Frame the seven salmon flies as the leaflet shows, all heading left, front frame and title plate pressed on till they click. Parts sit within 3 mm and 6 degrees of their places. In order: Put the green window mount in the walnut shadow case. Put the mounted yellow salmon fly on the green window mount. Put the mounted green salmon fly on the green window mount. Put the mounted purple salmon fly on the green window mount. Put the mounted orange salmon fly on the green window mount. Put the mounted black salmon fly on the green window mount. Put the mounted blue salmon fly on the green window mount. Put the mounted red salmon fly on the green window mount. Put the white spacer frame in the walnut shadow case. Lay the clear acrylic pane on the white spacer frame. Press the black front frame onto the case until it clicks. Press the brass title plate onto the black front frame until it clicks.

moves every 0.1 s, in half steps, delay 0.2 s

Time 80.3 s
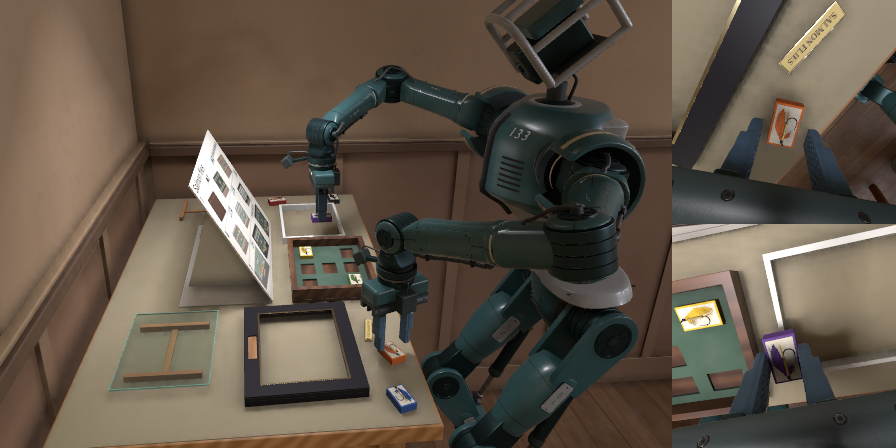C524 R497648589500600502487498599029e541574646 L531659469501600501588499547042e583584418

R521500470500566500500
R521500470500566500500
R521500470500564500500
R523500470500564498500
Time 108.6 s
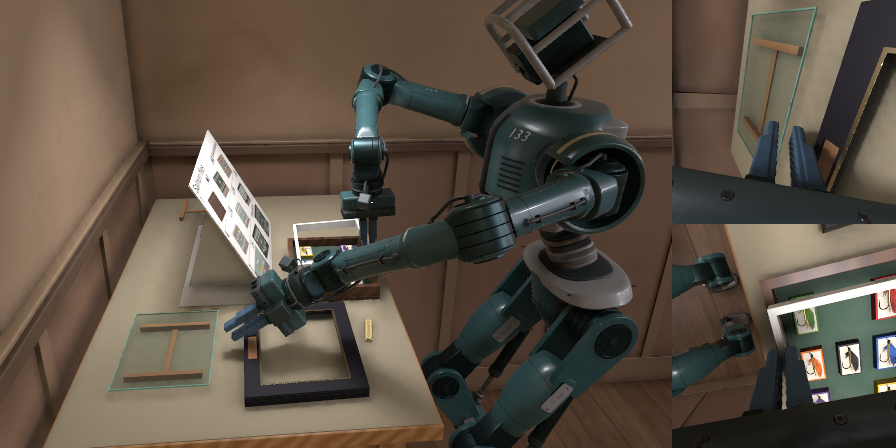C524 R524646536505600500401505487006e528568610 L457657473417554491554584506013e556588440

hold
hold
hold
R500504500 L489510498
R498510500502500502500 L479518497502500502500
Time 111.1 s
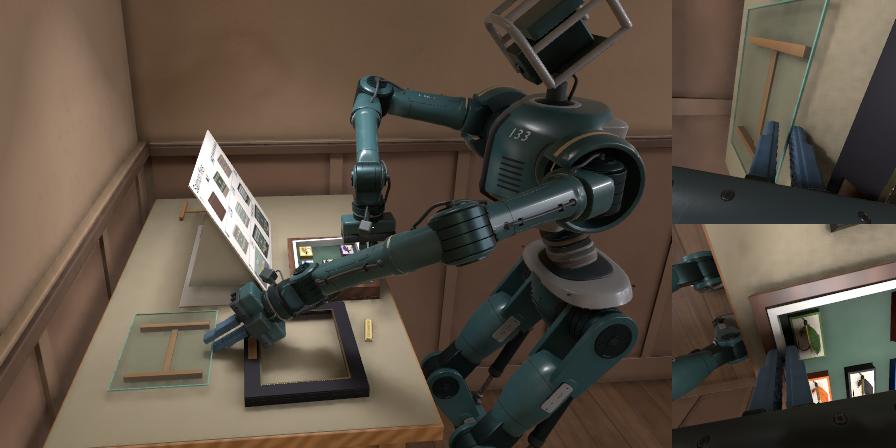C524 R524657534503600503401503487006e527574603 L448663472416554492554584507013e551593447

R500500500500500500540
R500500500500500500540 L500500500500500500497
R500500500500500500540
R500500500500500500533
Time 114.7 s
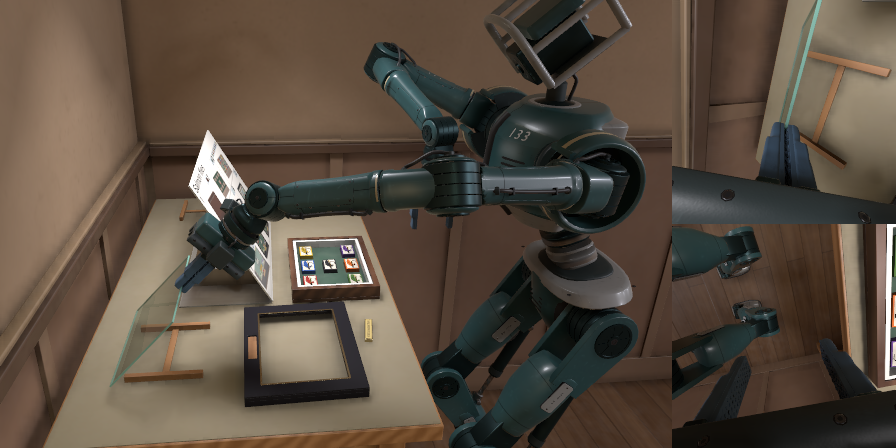C524 R558633555499600502401499487070e537555625 L438630471430571493571570508002e548575453

R473420561e552490583 L587468514
R473420559e550496573 L598486517
R471420559e549500563 L602496518
R471420559e547502553 L604500518
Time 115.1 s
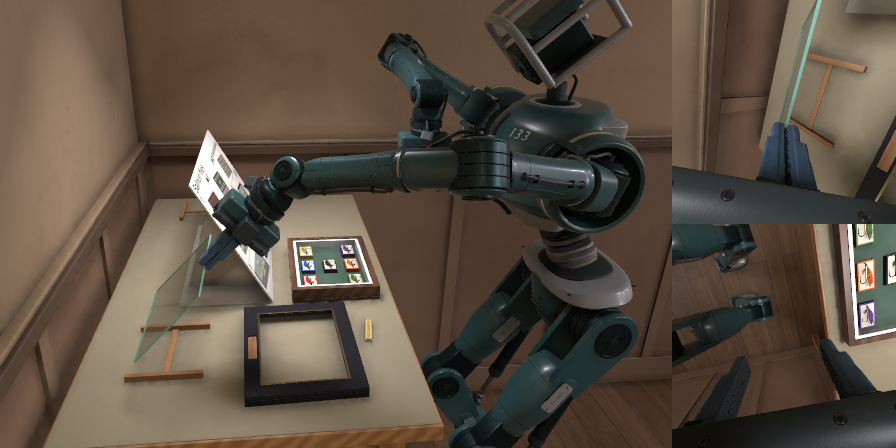C524 R553618566499600502401499487070e545553640 L451622473430571493570571508002e556566445

R473420559e542502546 L604502518
R474424555e536502535 L602502518
R476432551e528502526 L600502518e549490466
R480448540e519502515 L602502516e547492468
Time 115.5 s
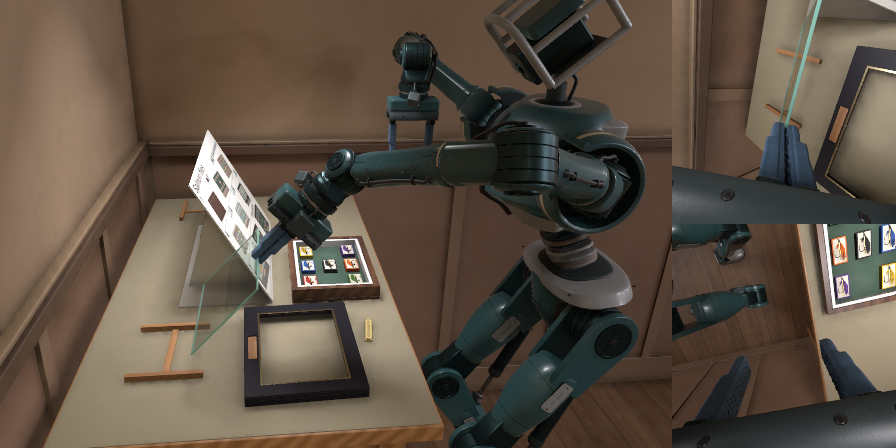C524 R547600578499600502401500487070e556553652 L473621477430571493570571508002e567561434

R486462527e511498508 L602502518e544496471
R494482513 L600502526e533498478
L595502537e519494491
R498500500 L582500558e493484509
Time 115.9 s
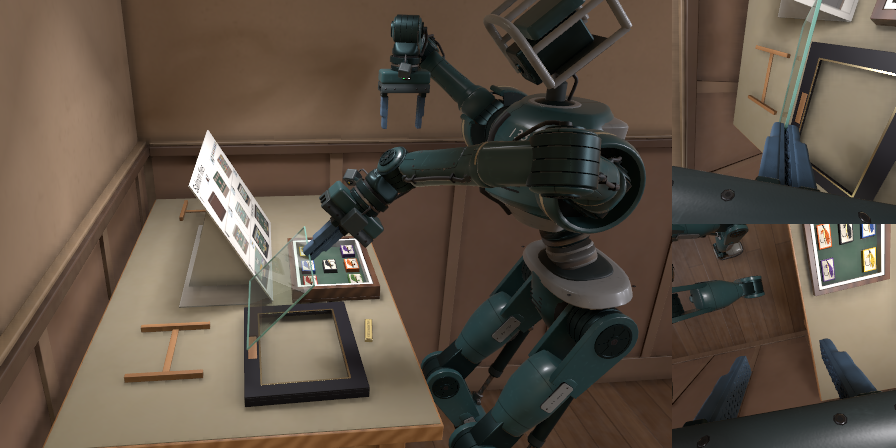C524 R543588587500600502401500488070e560554657 L495620481430571493570571508002e578559427

L565502575e463474536
L541502591e437466563
L520502600e424468583
L503500605e424474595
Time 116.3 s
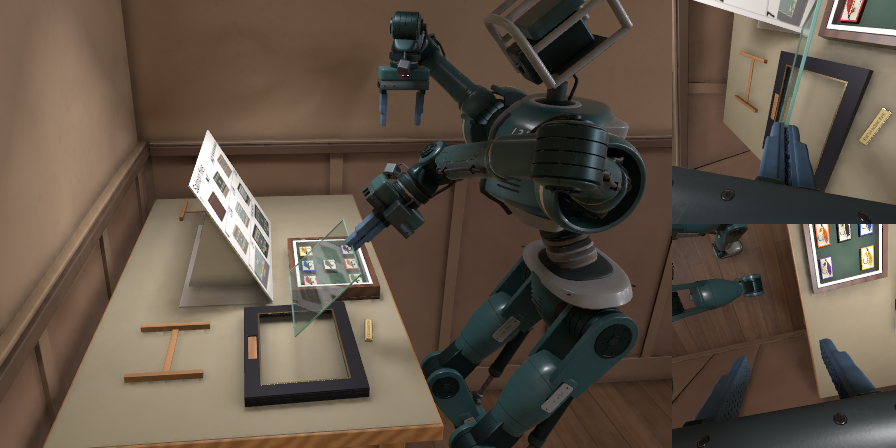C524 R542588587500600503401500488070e560553657 L513620492430571493570571508002e576556430

L493500605e431480600
L488500603500502500500e441488599
L488500603e449494599
L488500603e457500600
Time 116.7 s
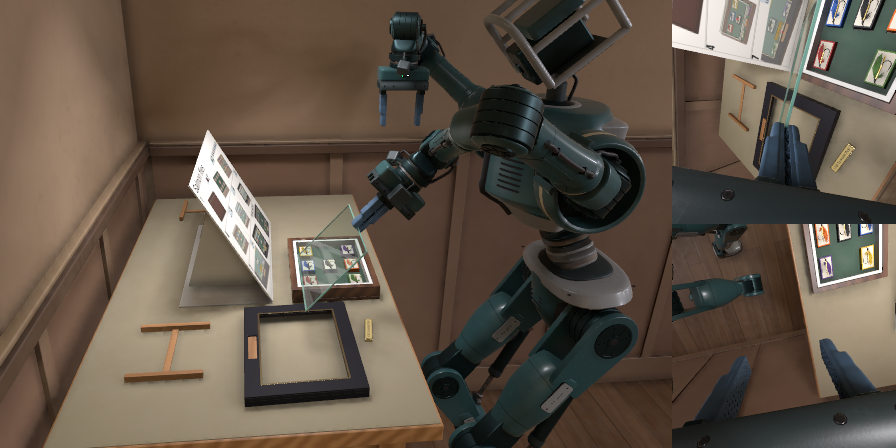C524 R542588587500600503401500488070e560553657 L515620514430571492571570508002e561550450

L490504603e465504597
L491512593e472512590
L491518581e476516579
L495522556e483518555
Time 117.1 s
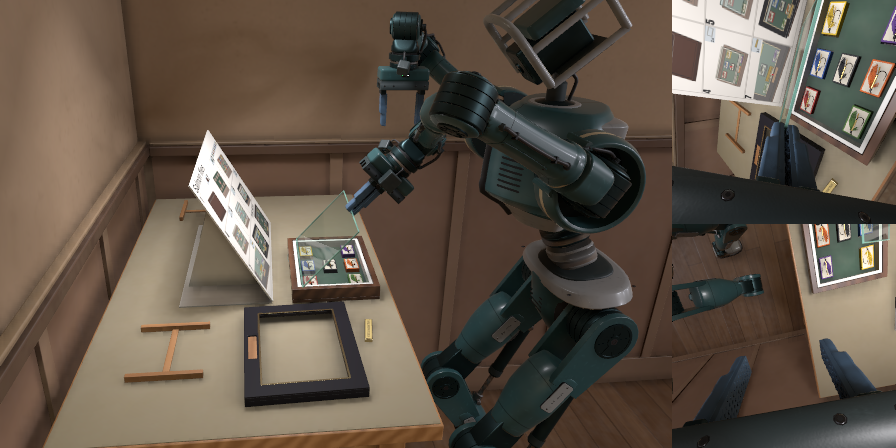C524 R542588587500600503401500488070e560554657 L512621536430571492571570507002e551550472

L497524531e489516532
L498516511e494512513
Le498502502
hold
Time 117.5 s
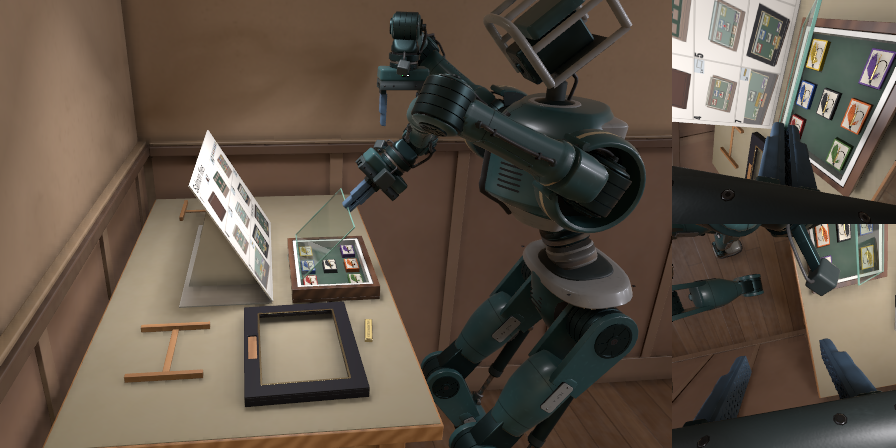C524 R542588587500600503401500488070e560553657 L511626549430571493571570508002e547554485

hold
L496504499
L492510499
L496514499
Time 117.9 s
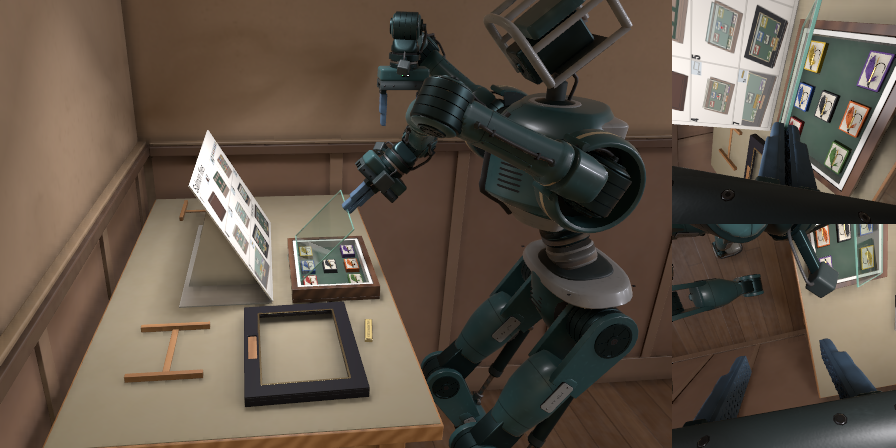C524 R542588587500600503401500488070e560553657 L511627549430571493571570507002e547554485

L502514500
L506514501
L511516502502500500500
L521526503
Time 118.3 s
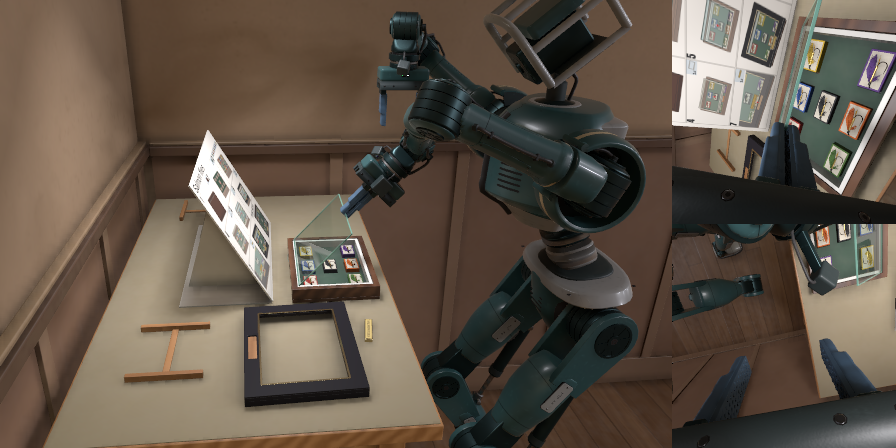C524 R542588587500600503401500488070e560553657 L510629549430571493571570507002e546556486

L527534504
L518524501
hold
hold
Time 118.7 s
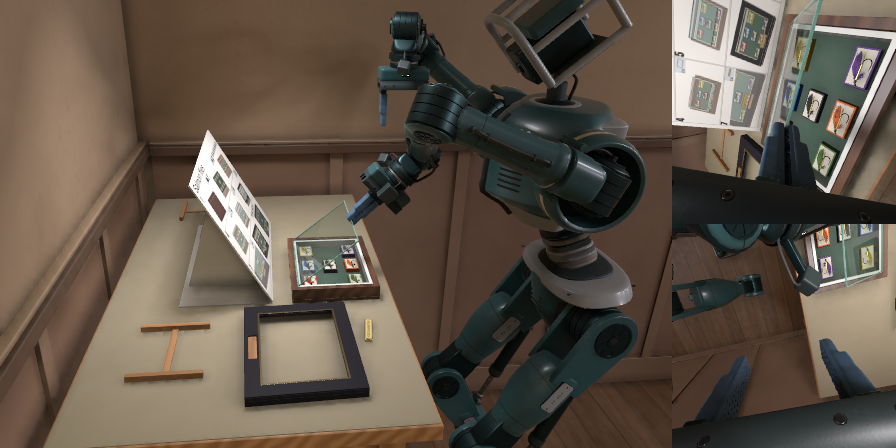C524 R542588587500600503401500488070e560553657 L514634550430571493570571508002e545558488

L500502500
L500504500500498498512
L500508500
L502514502501500496500
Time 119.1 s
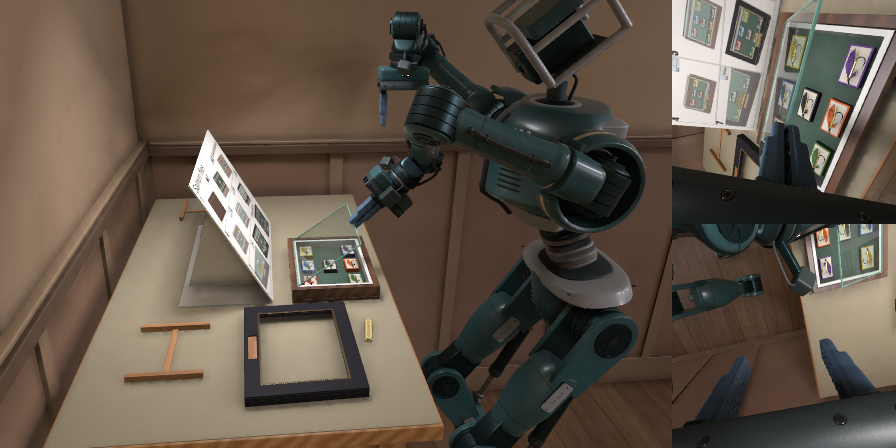C524 R542588587500600503401500488070e560553657 L515635550430571493570571508003e545559488

L511530502
L519544503
L521552503
L516552501
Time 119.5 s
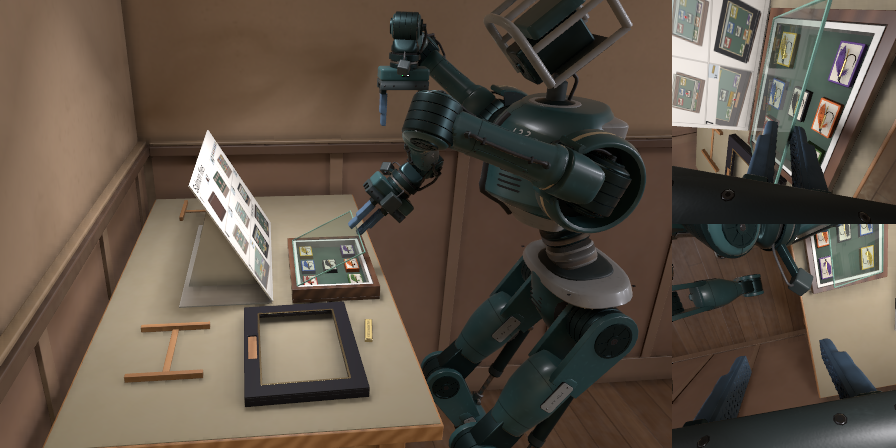C524 R542588587500600503401500488070e560553657 L517640550431572493572569508015e544561489

L510548500e496522523
L506538501e497520519
L502526502
L502518500
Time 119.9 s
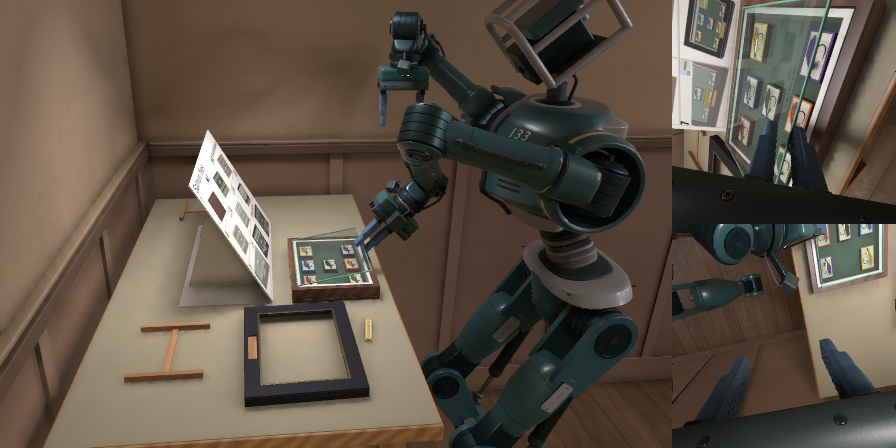C524 R542588587500600503401500488070e560553657 L520651550431572493572569508015e542567494

L504508499
L506502501
L508498501
L508496501
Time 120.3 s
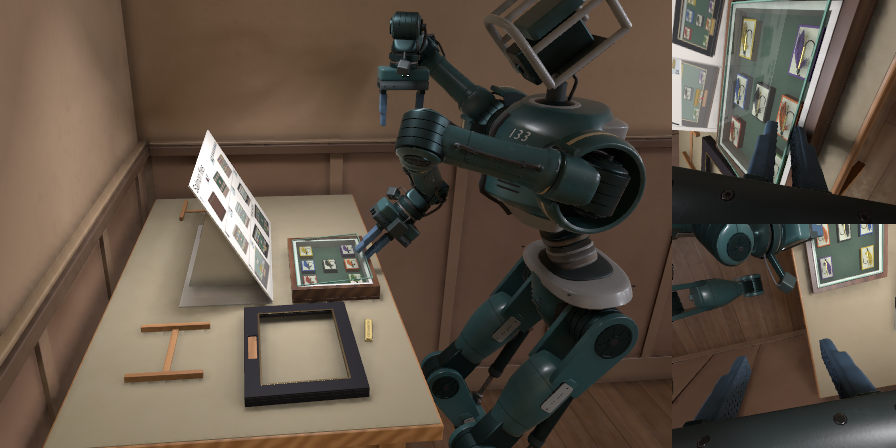C524 R542588587500600503401500488070e560554657 L521654550431572493572569508015e541570495

L511492502
L511492502
L506494501
hold
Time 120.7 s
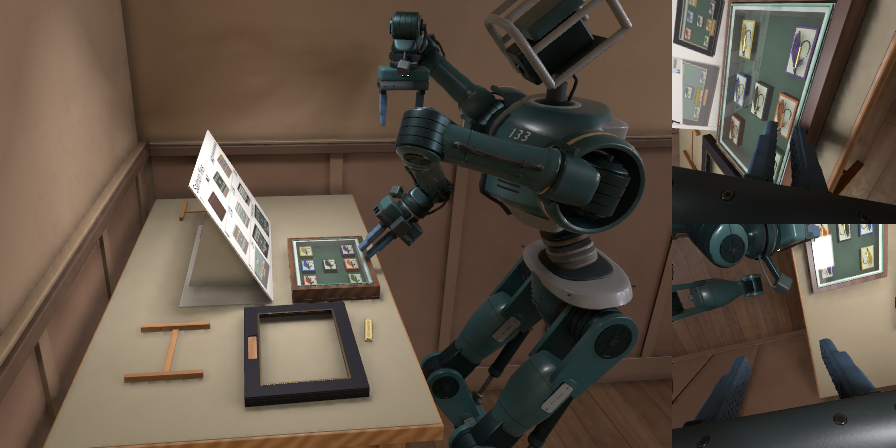C524 R542588587500600503401500488070e560554657 L523653551431572493572569508015e542569496

hold
hold
R500500500500500498490 L500486500500500500531
L497470496500502500500
R500500500500500500500 L489462482499516492500
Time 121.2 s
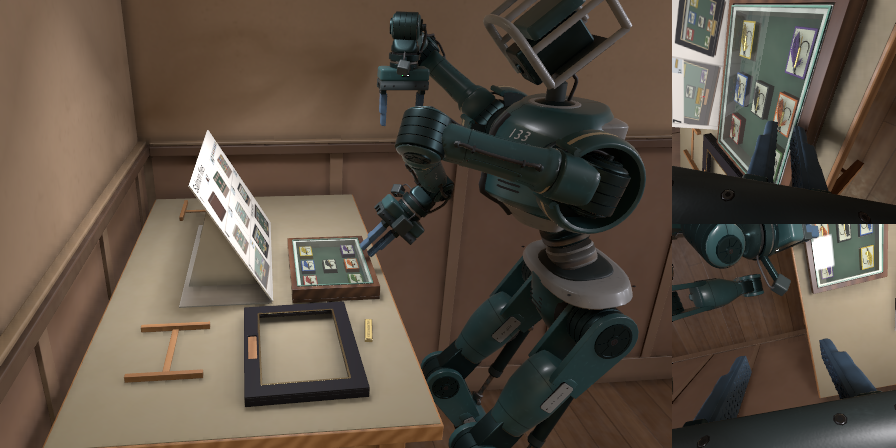C524 R542588587500600503401500488070e560554657 L523652551431572493572569508015e542569496

R498502498 L478460465499532484500
R490516487 L467470449498544476500
R478534477 L462482441497552472500e535466367
R464554465 L461492437494556473500
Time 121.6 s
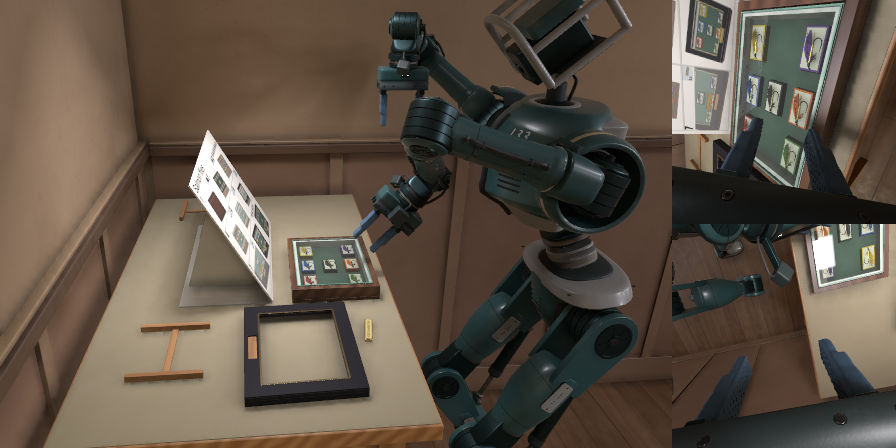C524 R542588587500600502401500488064e560554657 L521645547435576501576565499046e543562484

R456568456 L462496439492556473500e541474414
R454570455 L462498443490552475500e533484442
R456566456 L463496449489550480500e519508452
R454568457 L463498449487552480500e505548446
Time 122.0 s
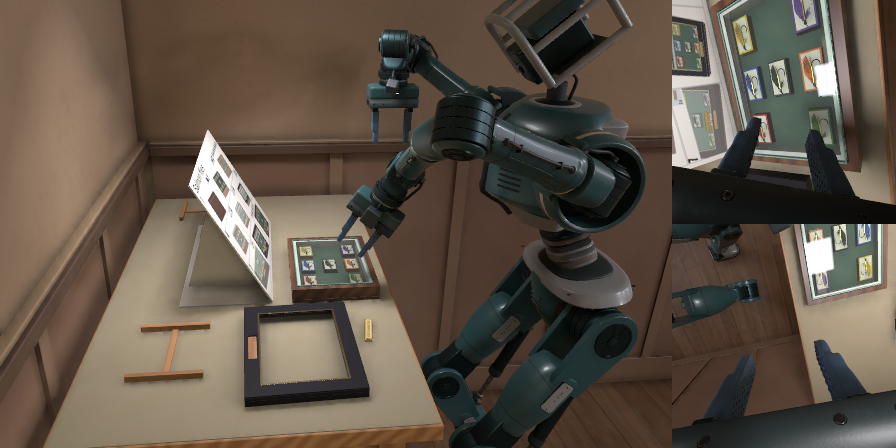C524 R535599580500600503401501487060e553555652 L513643534457588519581547465046e551556460

R452572453498500500500 L464500443482554479500e495564458
R450576451 L464504439479556481500
R450576451 L462504439477558483500
R450576451 L462506439475558486500
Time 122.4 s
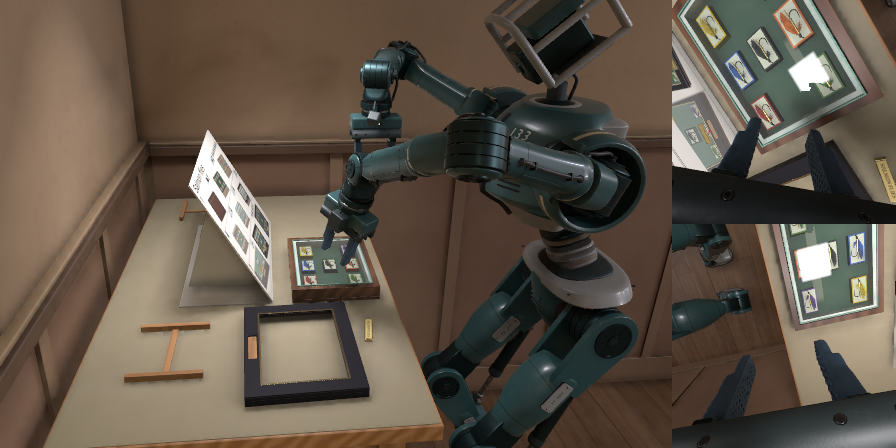C524 R526614570501600502401501487060e544559643 L505642522479595523567531433046e553563450

R449576449 L462510439474558488500
R452578451e467530447 L465520447474552492500
R452578453 L471532456479542495500
R454578457 L481540471486528498500
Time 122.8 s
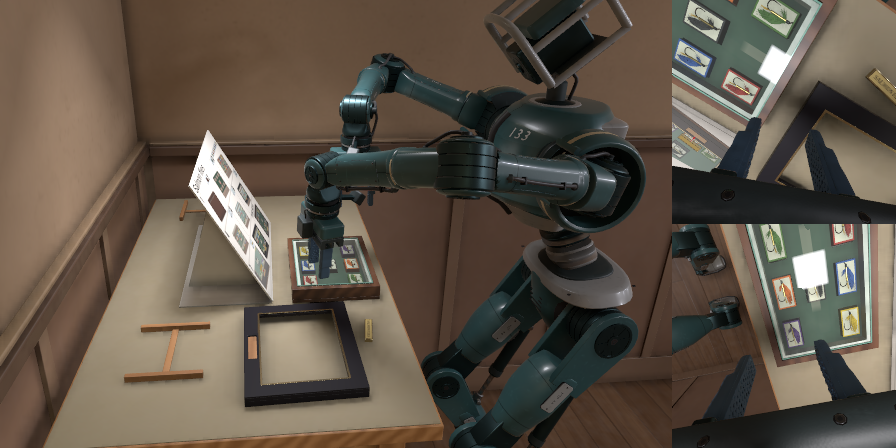C524 R515630560501600502401501487060e535566631 L496644509497599511535511407046e550570452

R459576460 L492544487494512499500
R471564470 L498544498
R481550483 L500544500
R491530491 L500532500
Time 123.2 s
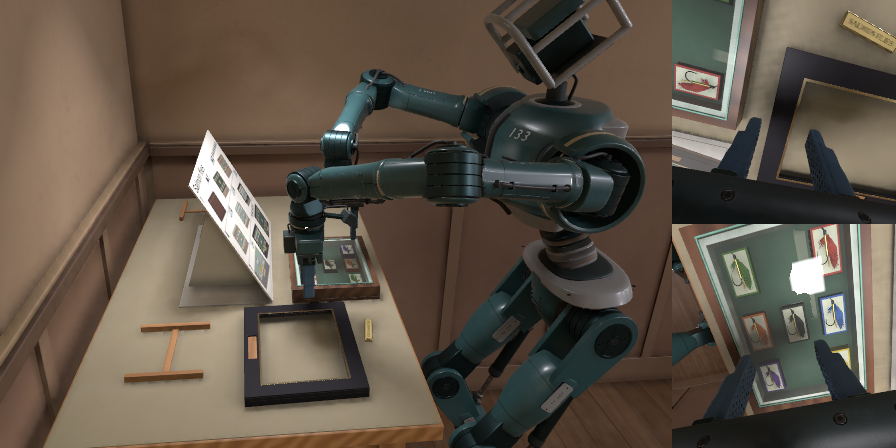C524 R506647550501600502401501487060e529574619 L492652503501600501514500401046e547575456

L500512500
R500500500
hold
L500500500
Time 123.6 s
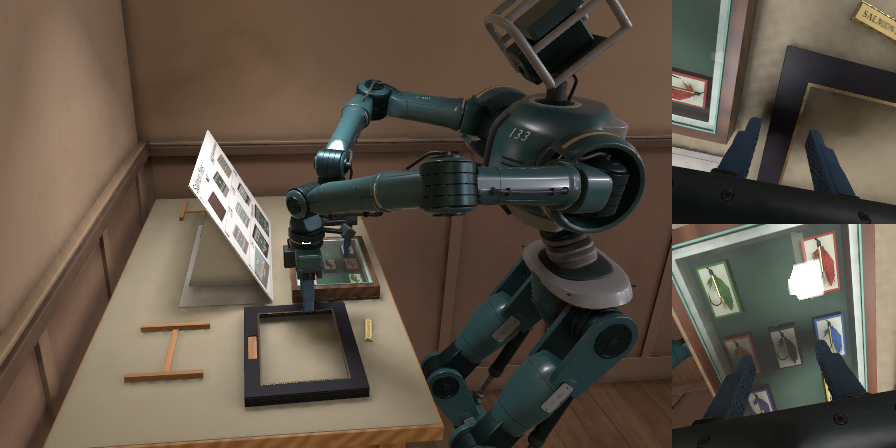C524 R504654547501600501401501487060e527578616 L492658502501600501514500401046e546578457

hold
R500502500
R498506500
R498512500
R498514500
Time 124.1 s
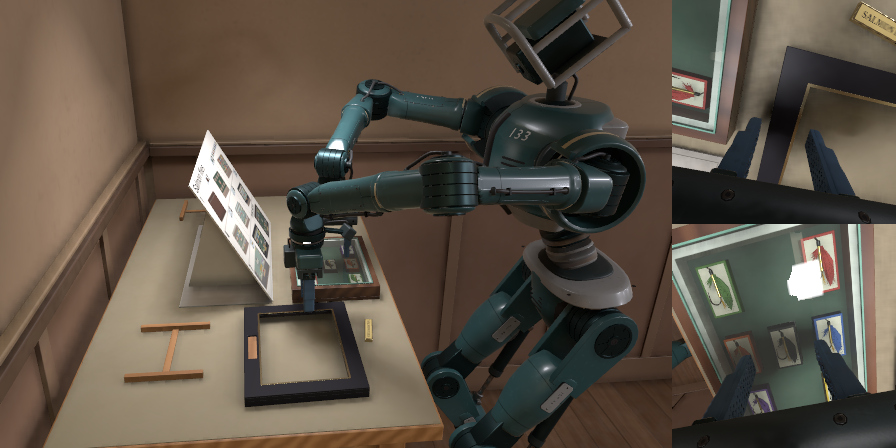C524 R503654548500600501401500487060e527578616 L492658502501600501514500401046e546578457

R498512500
hold
R500504500
hold
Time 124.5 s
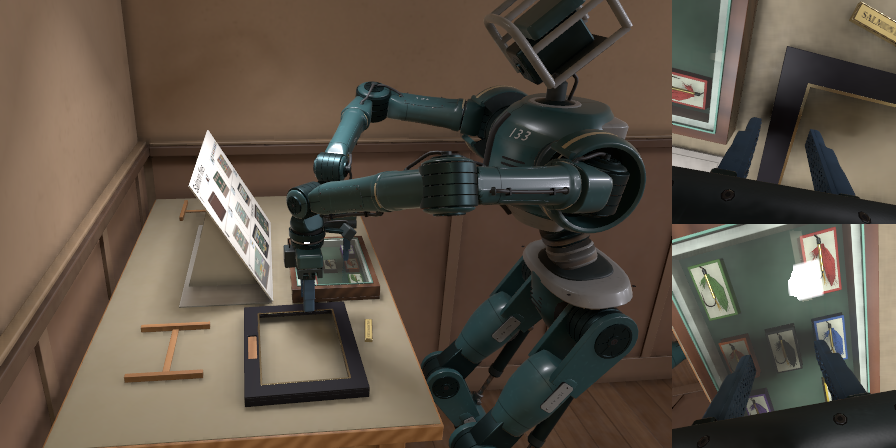C524 R503656548500600501401500487060e527580616 L492658502501600501514500401046e546578457

hold
R500506502
R503506506
R503506508
R503506508
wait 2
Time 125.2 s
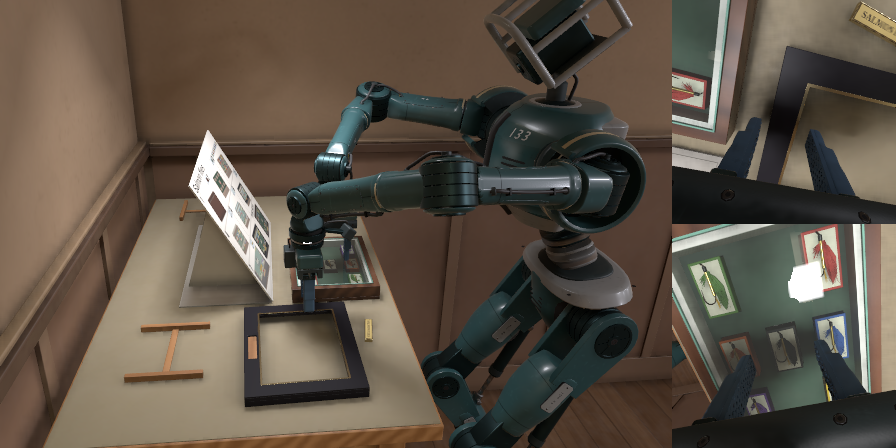C524 R503657548500600501401500487060e527580616 L492658502501600501514500401046e546578457

R500498502
R500492502
R500480500
R500474500
R500482500
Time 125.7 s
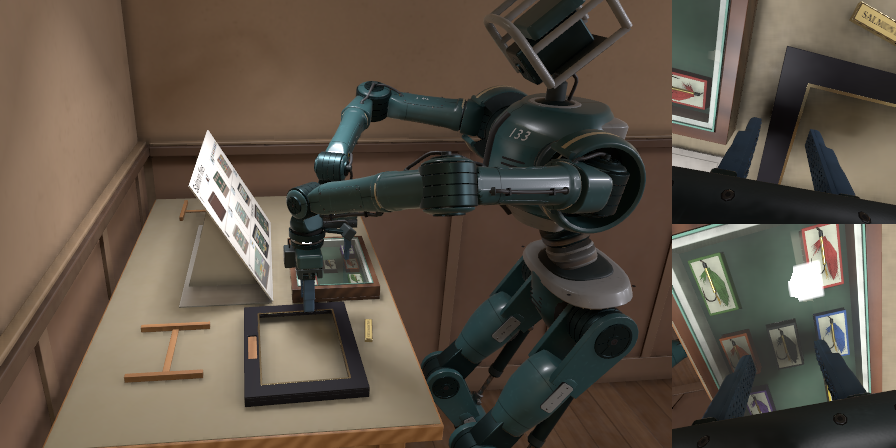C524 R504656549500600501401501487060e527579617 L492658503501600501514500401046e546578457

hold
hold
L500502500
L500510500
L498518500498502498500
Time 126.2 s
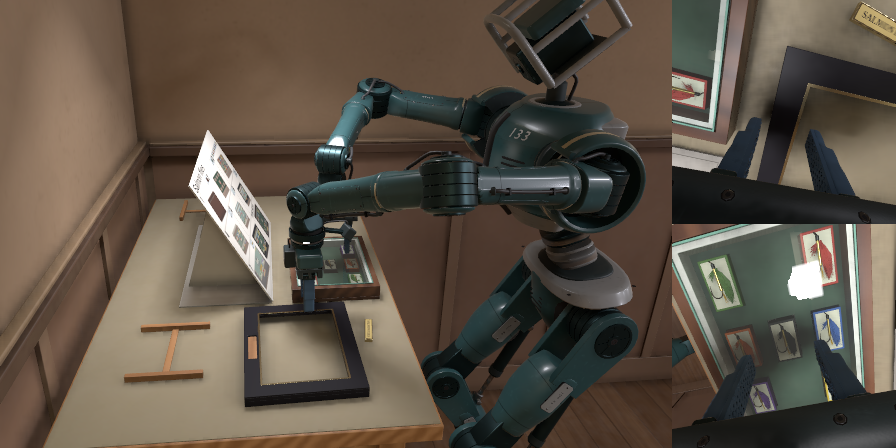C524 R504653549500600501401500487060e528578617 L492658502501600501514500401046e546578457

L498520500
L500518502500500500500
hold
L500504500
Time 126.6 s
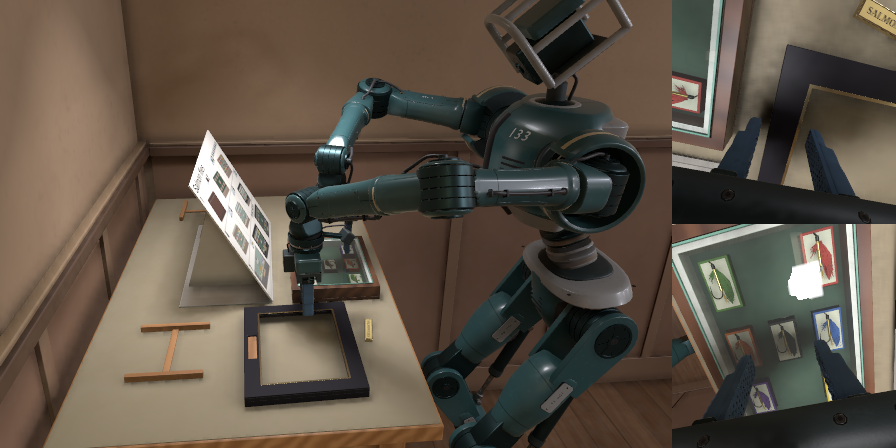C524 R504653549500600501401500487060e528578617 L492661503502600500513499401046e545580458

hold
hold
R501486520500500500460 L500500500500500500460
R503472542500500500460 L500500500500500500460
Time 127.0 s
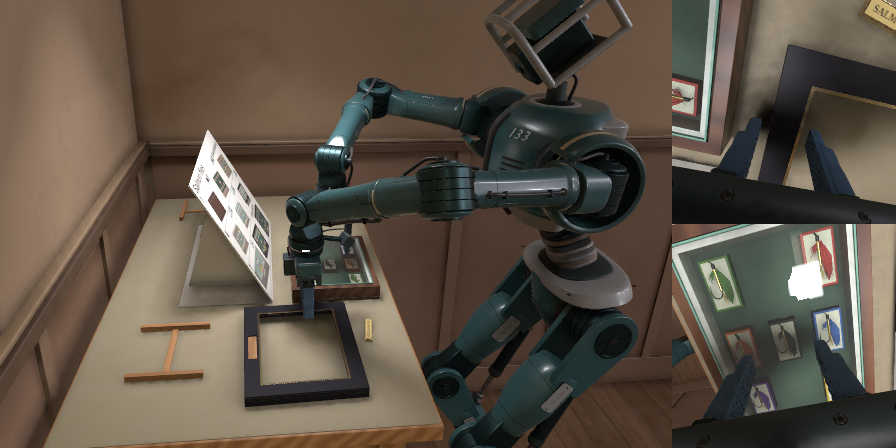C524 R504653549500600501401500487060e528578617 L492663503501600500514500401046e545581458

R503460570500502500460e522474563 L500500500500500500460
R503456591500502500460e533470580 L500496500
R504456597500500500460 L500476500
R505460590 L500452500e506468497
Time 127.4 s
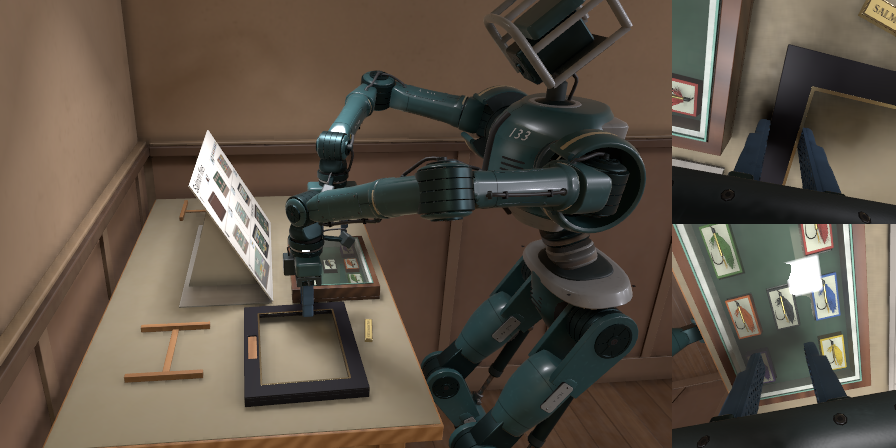C524 R504646560500600501401500488036e530574625 L492663503502600500514500401029e545581458

R505468570 L500440500
R503478546 L500440502498498500500
R500490522 L497448507498486500500
R499498508 L494456513498474500500
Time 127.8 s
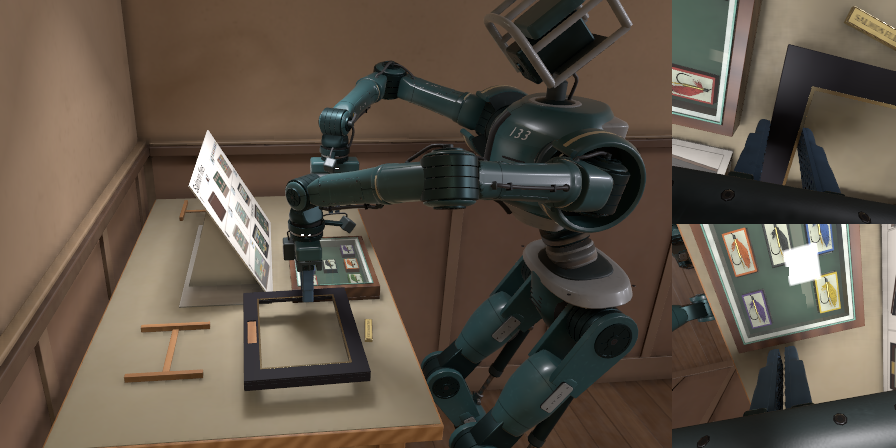C524 R505638577500600501401500487000e539571642 L492653503501600500514500401029e546575457

L494470515500468498500
L492482515500466500500
L494490511500464500500
L495492509498464500500
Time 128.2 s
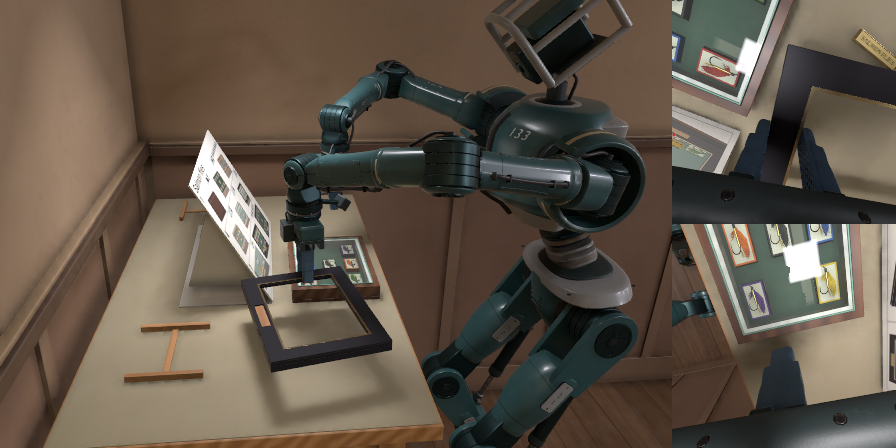C524 R505638579500600501401501487000e540571644 L491645505502600500533500406029e547571459

L497494507498464500500
L496496503498464500500
L496496501500464500500e499490508
L498496500500464500500
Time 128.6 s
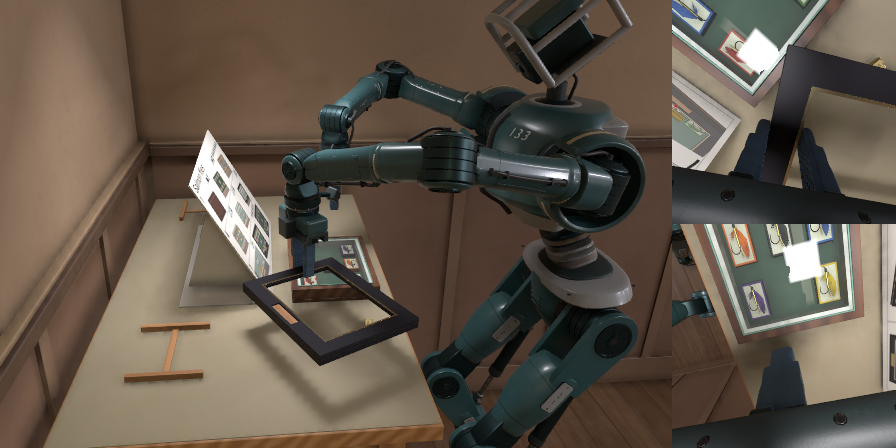C524 R505638579501600501401501487000e540571644 L490643507502600500558499419029e546570461

L498498500500464500500
L500500500500464498500
L500498498500464498500
L498498498498464500500
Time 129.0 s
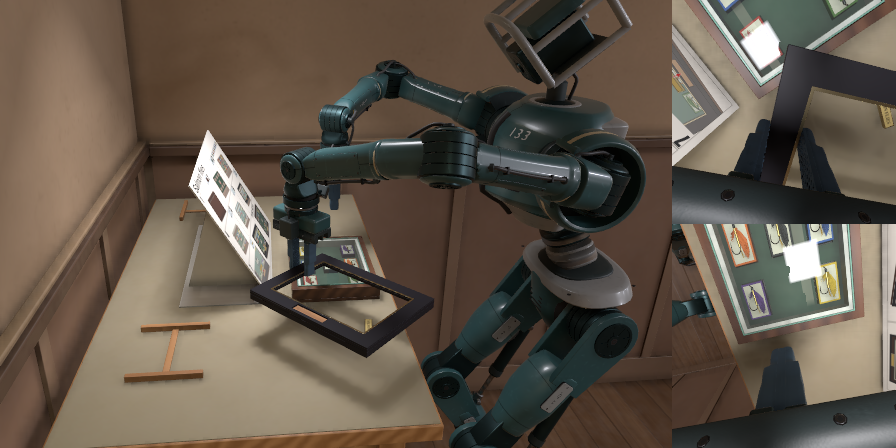C524 R505638579501600501401501487000e540571644 L489643507501600501578500438029e546569462

L496498501498462500500
L496498501500464500500
L496498499500464500500
L494500499500464500500
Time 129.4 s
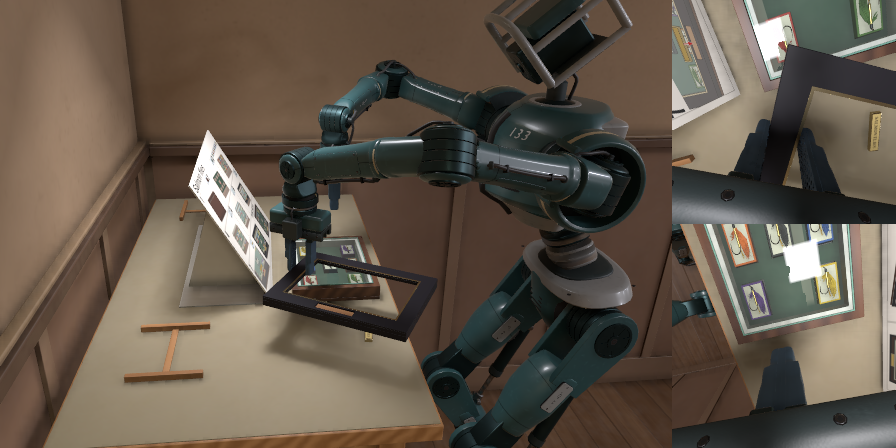C524 R505638579501600501401501487000e540571644 L488643507501600501593499463029e546568463

L492498501500464500500
L492498501500464500500e500492510
L492498499500464500500e500492510
L492498499500464498500e500496510
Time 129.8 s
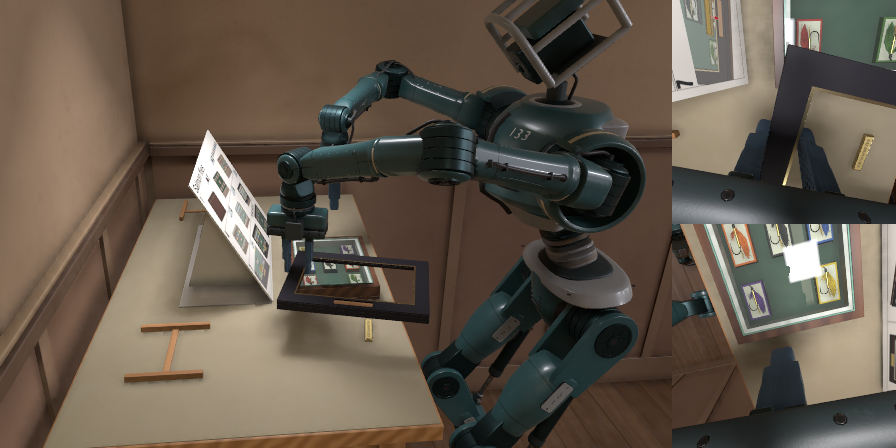C524 R505638579501600501401501487000e540571644 L487643507500600502599500490029e546568463

L494498499500464498500e499498508
L493498497500464500500
L495500497500464500500
L496500499500464500500
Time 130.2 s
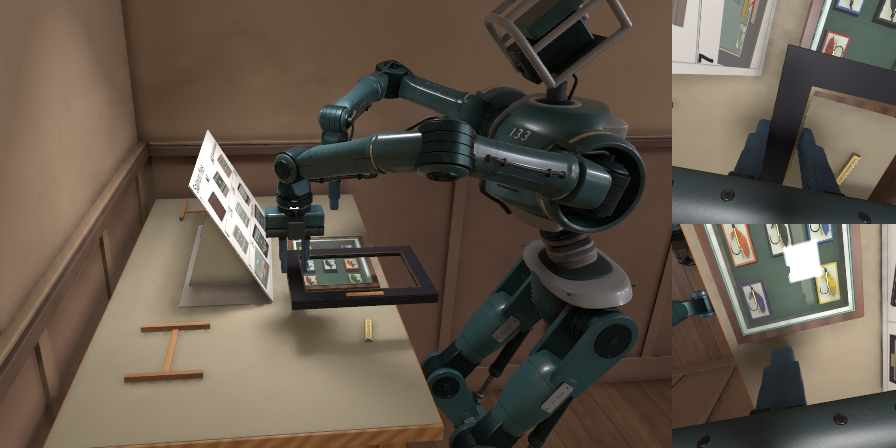C524 R505638579501600501401501487000e540571644 L485643507500600501598500518029e545566465

L498498498500464500500
L500498498500464500500
L502498500500464500500
L504498501500462498500
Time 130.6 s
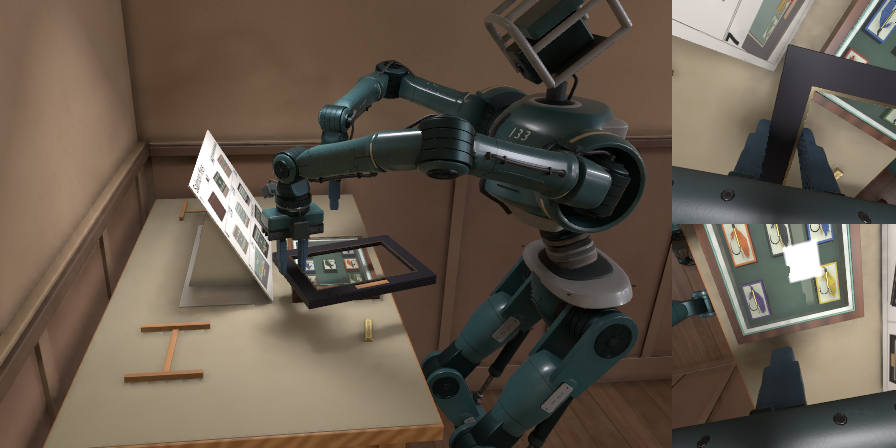C524 R505638579501600501401501487000e540571644 L484643507498600501590501544029e545566466

L509498503502464498500
L511500502502464500500e504500489
L512500502500464500500
L515500506500464500500
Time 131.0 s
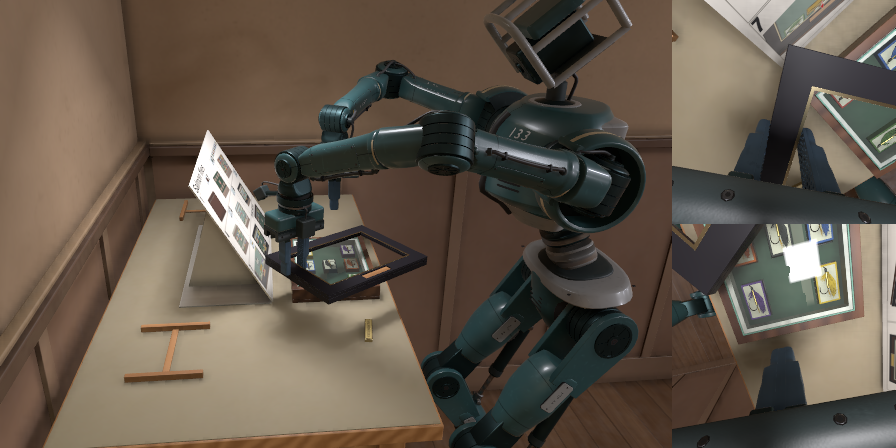C524 R505638579501600501401501487000e540571644 L485643507498600501571501570029e546564466

L518498509500464500500
L520498509502464500500
L520500511502464498500
L523500515500462498500e502498498
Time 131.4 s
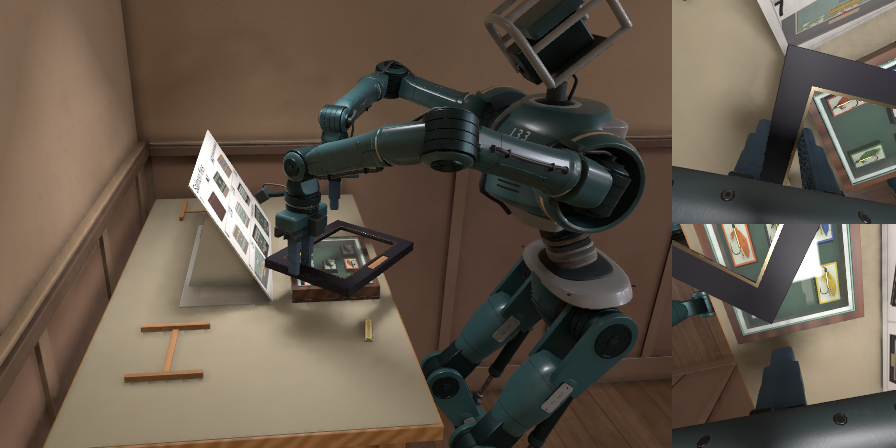C524 R505638579501600501401501487000e540571644 L489643508497600499552502585029e547562466

L525502518500464500500e501498496
L525504518502464500500e502494500
L526506520502464500500e503488508
L526508524500464500500e500488514
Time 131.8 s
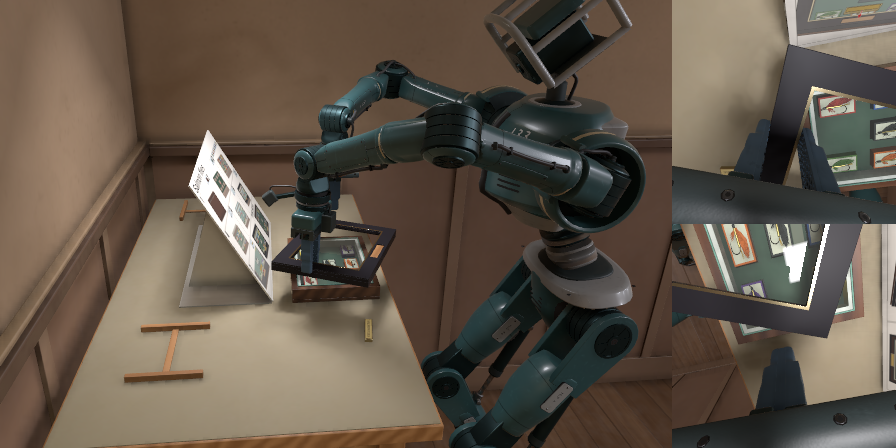C524 R505638579501600501401501487000e540571644 L494643511497600498526503596029e547561465

L527512526500466500500e498492514
L524516524500470500500e495504509
L519522519502478500500e492518501
L512524514502486500500e492518501
